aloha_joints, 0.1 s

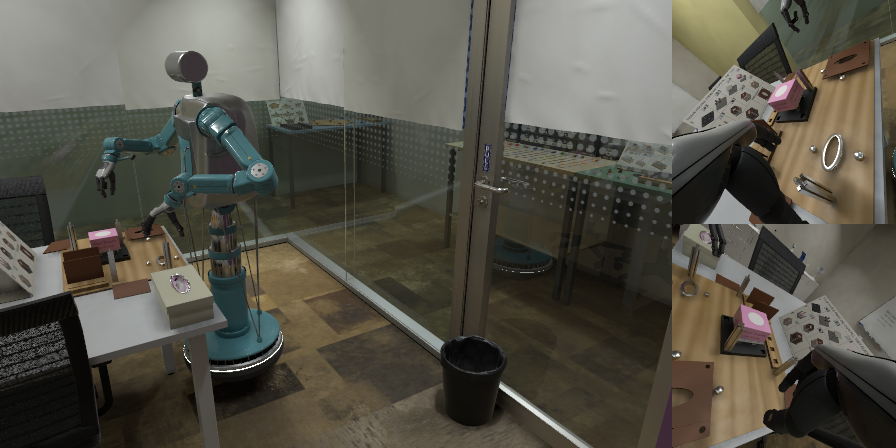R joints 18 54 -22 118 62 -66 -10, 419 -248 951, 0 0 -100, 71 71 0, 17, tips 15 24 125, 15 69 125, 6 44 74. L joints -30 55 3 138 46 -52 -2, 284 267 902, 0 0 -100, -79 61 0, 96, tips 16 19 119, 21 -113 120, 4 -113 122. Torso joints 378. Base. Camera 530 2005 1517, -45 -82 -34, -87 49 -2
[-0.525, 0.968, 0.050, 2.403, 0.807, -0.916, -0.037, 1.00, 0.016, 0.019, 0.119, 0.021, -0.113, 0.120, 0.004, -0.113, 0.122, 0.320, 0.934, -0.382, 2.064, 1.088, -1.147, -0.167, 0.18, 0.015, 0.024, 0.125, 0.015, 0.069, 0.125, 0.006, 0.044, 0.074, 0.378, 0.000, 0.000, 0.000]

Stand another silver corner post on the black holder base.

[-0.525, 0.968, 0.050, 2.403, 0.806, -0.916, -0.037, 1.00, 0.016, 0.018, 0.120, 0.020, -0.111, 0.121, 0.004, -0.100, 0.121, 0.321, 0.933, -0.383, 2.065, 1.087, -1.147, -0.168, 0.18, 0.016, 0.024, 0.125, 0.015, 0.069, 0.126, 0.006, 0.043, 0.074, 0.378, 0.000, 0.000, 0.000]
